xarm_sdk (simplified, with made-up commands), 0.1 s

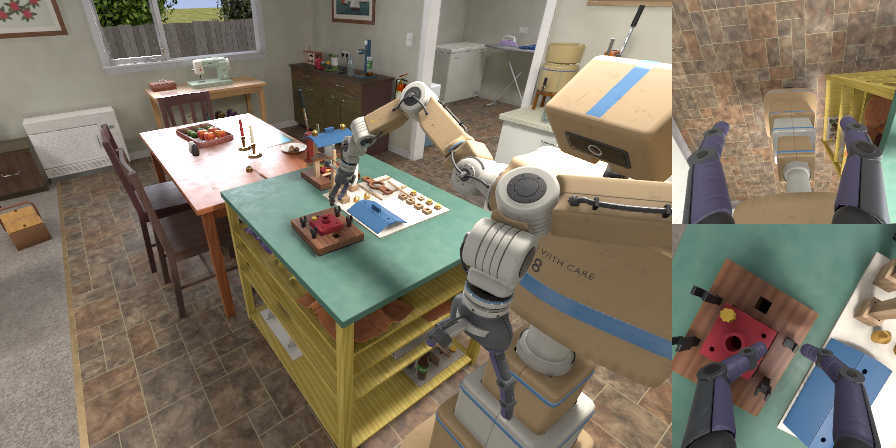R 127 -791 111, 15 -28 -95, -89 -45 -1, 39, tips 0 -28 146, 0 27 146. L 407 41 264, 0 0 -100, 0 -100 0, 126, tips 0 75 146, 0 -74 147. Base. Camera 764 242 768, -44 -72 -53, -85 53 -2
right.set_servo_cartesian([127.0, -791.5, 111.0, -179.5, -18.2, -63.6])
right.set_gripper_position(262)
right.move_thumb(0.0, -28.1, 145.8)
right.move_index(0.0, 27.4, 146.4)
left.set_servo_cartesian([406.9, 40.8, 264.2, -179.9, 0.1, 0.0])
left.set_gripper_position(850)
left.move_thumb(0.0, 74.6, 146.0)
left.move_index(0.0, -74.0, 146.6)
base.move(0.0, 0.0, 0.0)

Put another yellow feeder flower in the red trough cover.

right.set_servo_cartesian([73.7, -792.4, 109.3, -179.9, -19.7, -73.0])
right.set_gripper_position(261)
right.move_thumb(0.0, -28.5, 145.8)
right.move_index(0.0, 27.2, 146.4)
left.set_servo_cartesian([407.5, 40.9, 264.0, -179.9, 0.1, 0.0])
